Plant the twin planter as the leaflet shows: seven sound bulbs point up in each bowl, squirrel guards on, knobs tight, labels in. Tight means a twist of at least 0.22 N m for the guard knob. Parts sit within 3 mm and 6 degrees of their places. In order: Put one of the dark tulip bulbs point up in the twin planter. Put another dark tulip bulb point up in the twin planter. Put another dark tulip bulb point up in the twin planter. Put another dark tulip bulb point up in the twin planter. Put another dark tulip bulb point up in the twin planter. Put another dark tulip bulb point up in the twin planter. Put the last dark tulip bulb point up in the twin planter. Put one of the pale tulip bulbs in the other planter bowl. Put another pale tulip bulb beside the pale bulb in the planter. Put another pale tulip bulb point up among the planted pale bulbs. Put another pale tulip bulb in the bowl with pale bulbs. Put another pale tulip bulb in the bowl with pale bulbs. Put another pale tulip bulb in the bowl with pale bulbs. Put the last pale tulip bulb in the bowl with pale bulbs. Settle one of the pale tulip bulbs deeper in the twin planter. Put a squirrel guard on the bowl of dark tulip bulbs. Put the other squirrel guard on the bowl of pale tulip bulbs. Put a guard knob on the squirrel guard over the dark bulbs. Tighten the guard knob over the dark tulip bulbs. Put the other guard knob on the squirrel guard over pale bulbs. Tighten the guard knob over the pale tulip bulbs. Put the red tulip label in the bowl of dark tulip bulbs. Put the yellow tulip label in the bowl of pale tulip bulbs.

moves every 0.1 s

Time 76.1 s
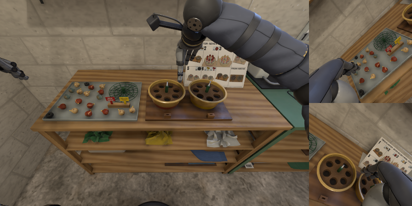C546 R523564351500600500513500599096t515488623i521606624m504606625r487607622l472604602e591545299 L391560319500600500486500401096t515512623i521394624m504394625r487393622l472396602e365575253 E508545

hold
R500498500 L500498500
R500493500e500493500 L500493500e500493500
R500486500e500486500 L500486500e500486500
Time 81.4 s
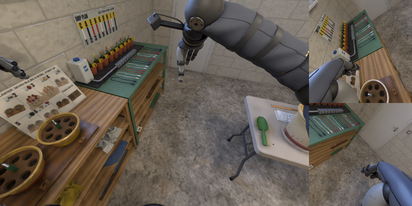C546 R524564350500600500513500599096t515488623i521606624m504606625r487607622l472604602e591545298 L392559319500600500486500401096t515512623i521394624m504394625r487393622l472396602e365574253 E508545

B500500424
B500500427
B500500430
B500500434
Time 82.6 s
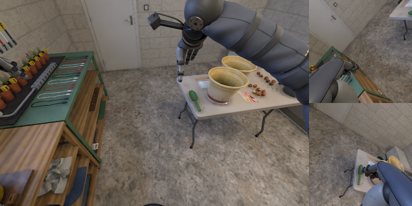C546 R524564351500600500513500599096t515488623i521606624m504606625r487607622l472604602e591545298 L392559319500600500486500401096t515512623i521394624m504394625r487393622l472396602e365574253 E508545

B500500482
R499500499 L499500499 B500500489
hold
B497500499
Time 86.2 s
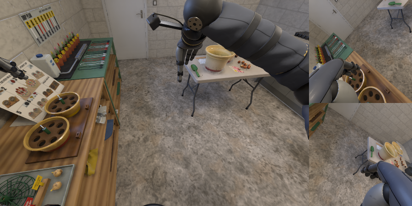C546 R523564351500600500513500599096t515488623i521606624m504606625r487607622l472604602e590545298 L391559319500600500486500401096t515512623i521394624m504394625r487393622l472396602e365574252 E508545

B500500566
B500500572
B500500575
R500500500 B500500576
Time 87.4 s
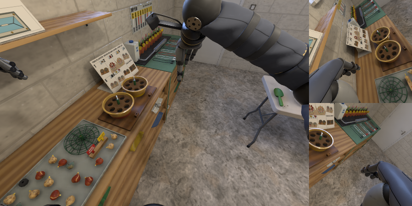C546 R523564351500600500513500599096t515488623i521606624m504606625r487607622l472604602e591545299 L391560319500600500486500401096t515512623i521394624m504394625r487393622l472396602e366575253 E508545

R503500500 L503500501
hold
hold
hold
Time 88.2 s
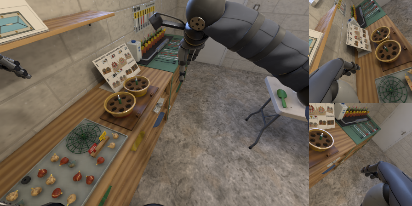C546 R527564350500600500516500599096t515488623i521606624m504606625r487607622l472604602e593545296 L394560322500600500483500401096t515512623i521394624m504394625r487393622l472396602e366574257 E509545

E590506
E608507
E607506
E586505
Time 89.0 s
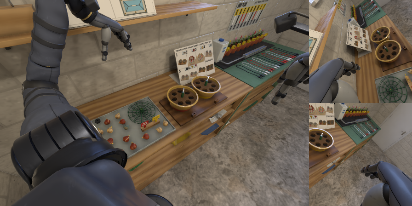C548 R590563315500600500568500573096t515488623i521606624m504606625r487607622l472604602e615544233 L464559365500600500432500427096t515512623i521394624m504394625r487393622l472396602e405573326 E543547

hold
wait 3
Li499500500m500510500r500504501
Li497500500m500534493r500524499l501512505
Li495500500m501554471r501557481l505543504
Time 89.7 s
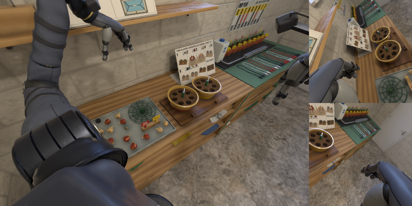C548 R591563315500600500568500573096t515488623i521606624m504606625r487607622l472604602e615544233 L465559365500600500431500427090t515512623i519394624m504419622r487411622l473404606e405573327 E543547

Li495500500m502548457r502559455l507562480
Lm502525463r502536452l505548456
Lr501510469l502520458
Lm500502493l500502477
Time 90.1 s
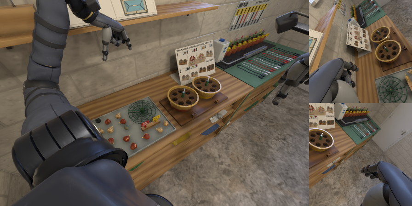C548 R591563315500600500568500573096t515488623i521606624m504606625r487607622l472604602e615544233 L465559365500600500432500427072t515512623i515395624m506456579r489460571l478462565e405573327 E543547

Lm500501495r501500498l501500495
Lm500500496r501500498l501500498
Lt500499500i500502501r500499496l501499498
L501501498499503498500t500491502i500515502
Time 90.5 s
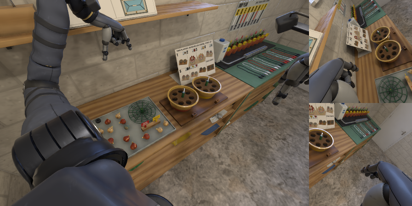C548 R591563315500600500568500573096t515488623i521606624m504606625r487607622l472604602e615544233 L465559365500600500431500427070t515511623i515396624m506456575r490460568l479461560e405573327 E543547

L504504496497508496500t500488501i500517501
L507515494494512495500t500485501i500513500r500500499
L511529492491514495500t500489500i500510500e501520493
L514544490489516496500t500489500i500506500e497523487
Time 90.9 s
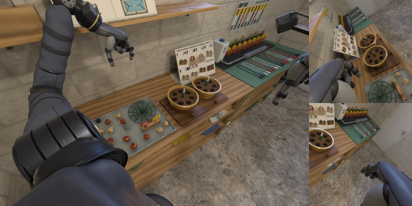C548 R591563315500600500568500573096t515488623i521606624m504606625r487607622l472604602e615544233 L469568362506599489419498441044t515495625i515416626m506456575r490460567l479461560e406580325 E543547

L515554487487519498500t500489500i500505500
L513559484485521500500t500496500i500505500
L511561484484522501500t500497500
L507562483485522503500t500498500e494504490
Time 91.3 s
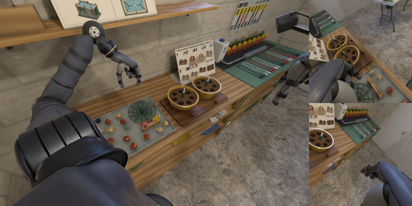C548 R591563315500600500568500573096t515488623i521606624m504606625r487607622l472604602e615544233 L474593354499594466405488471034t515487625i515421626m506456575r490460567l479461560e406589320 E543547

L503562483487522504500t500497500e492497492
L497562482488521504500i500505500m500500499r500500499l500500499e496501495
L493562481489520504500t501492499i501510499m500500497r500500497l500500498
L489561480491519504500t500499500i500499500m500501500r500500499l500501500
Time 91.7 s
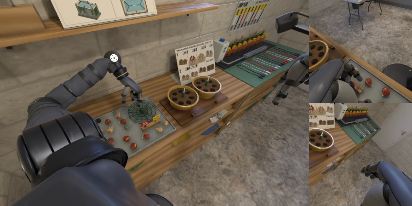C548 R591563315500600500568500573096t515488623i521606624m504606625r487607622l472604602e615544233 L471620346479586454402479505025t516482624i516428625m506456573r490460565l479461558e404589318 E543547

L486560481493519503500t500501500m500500501r500500501l500500501
L484559481494518502500
L483558480494517501500
L484555481495515500500
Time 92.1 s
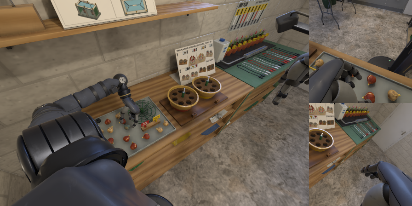C548 R591563315500600500568500573096t515488623i521606624m504606625r487607622l472604602e615544233 L464645337465581452408479532030t515484624i515422626m506456574r490460566l479461560e405595315 E543547

L486551484496513499500
L489543488497510499500
L493535492498508500500
L497523496499505500500
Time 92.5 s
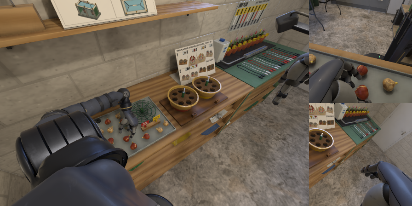C548 R591563315500600500568500573096t515488623i521606624m504606625r487607622l472604602e615544233 L459663333459578454413481546031t515484624i515422626m506456574r490460566l479461560e408601313 E543547

hold
L500501500
hold
L499500500500500500500t500498500i500501500
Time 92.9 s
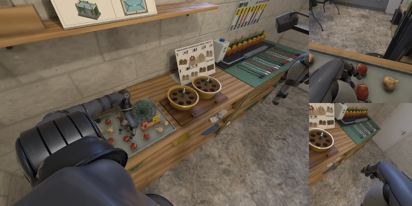C548 R591563315500600500568500573096t515488623i521606624m504606625r487607622l472604602e615544233 L459664333459579454413481546031t515484624i515422626m506456574r490460566l479461560e409603313 E543547

L500505500t500496500i500504500
L500515500t500486498i501514498m500500498r500500498l500500498
L501520499t500494499i500506499m500500499r500500499l500500499
L501520499t500502500i500498500m500500501r500500501l501500500
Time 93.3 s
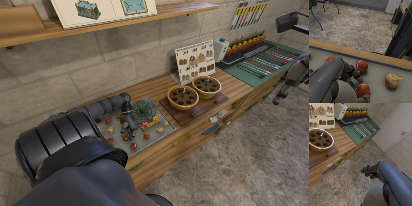C548 R591563315500600500568500573096t515488623i521606624m504606625r487607622l472604602e615544233 L459670333459578454413481546018t516476624i516430624m506456573r490460565l478461559e411605312 E543547

L500514500i499494501r500500501l500500501
Lt499504501m500500501l500500501
hold
Lt499500500
Lt500499500
Li499497501
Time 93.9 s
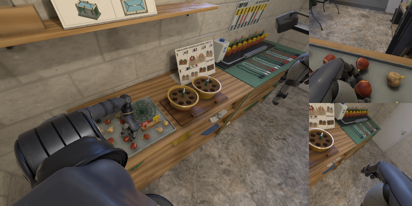C548 R591563315500600500568500573096t515488623i521606624m504606625r487607622l472604602e615544233 L459672333459579454413482547024t515481624i516427625m506456574r490460566l478461560e412607312 E543547

L499499500
hold
L500499500
Li499497500
hold
Lt500499500i499501500
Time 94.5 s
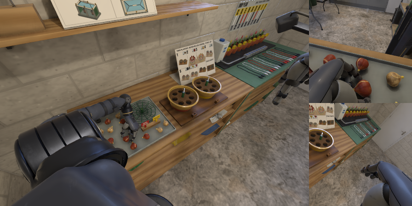C548 R591563315500600500568500573096t515488623i521606624m504606625r487607622l472604602e615544233 L459672333459579454413482546025t515481625i515425626m506456574r490460566l478461560e412606312 E543547

Lt500494500i500506500
Li500507500
Lt500495500i500508500
Lt500499499i500504499
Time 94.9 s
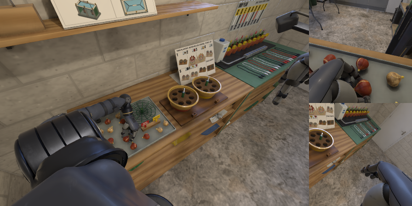C548 R591563315500600500568500573096t515488623i521606624m504606625r487607622l472604602e615544233 L459672333459579454413481546019t515477625i515430626m506457574r490460566l478461560e412606312 E543547

Lt500494499i501508498m500500499r500500499l501500499
Lt501489497i502511497m500500497r500500497l501500497
Lt501487497i502512497
L500500500t501486497m500500497r500500497l501500497
Lm500500497r500500497l501500497
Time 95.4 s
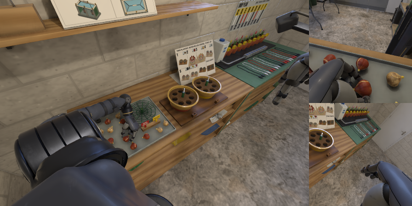C548 R591563315500600500568500573096t515488623i521606624m504606625r487607622l472604602e615544233 L459672333459579454413481546018t515476624i515431626m506456571r490460563l479461557e412606312 E543547

Lt501488497m500500497r500500497
Lm500500497r500500497l500500498
hold
Lm500500497r500499497l500499498
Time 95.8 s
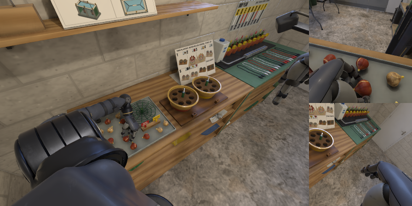C548 R591563315500600500568500573096t515488623i521606624m504606625r487607622l472604602e615544233 L459672333459579454413481546018t515476624i515431626m506456567r490460559l479461554e412606312 E543547

L500493500
L500481500t502488498m500500497l500499498
L504470502503498498500r499499499
L509463504507497497500
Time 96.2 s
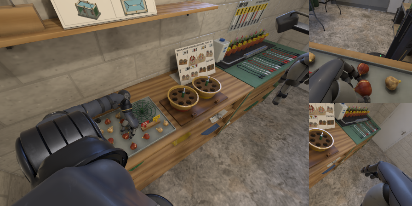C548 R591563315500600500568500573096t515488623i521606624m504606625r487607622l472604602e615544233 L461663333461581456412481544018t515477624i515431625m506456564r490459557l479459552e409603312 E543547

L518460509511495496500m500499498r500499499l500499499
L529460515514492496500
L539464519517491496500
L546470523519491496500t501487497r499499499
